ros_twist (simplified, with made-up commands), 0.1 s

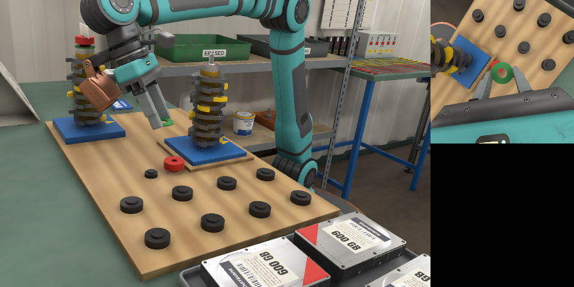R 653 374 995, -39 23 -89, 51 86 0, 45. Camera 833 1107 1255, -35 -86 -38, -93 35 8

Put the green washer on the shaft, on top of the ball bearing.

twist: {linear: {x: -0.105, y: -0.098, z: 0.210}, angular: {x: 0.00, y: -0.01, z: -0.22}}
gripper: {position: 0.032}
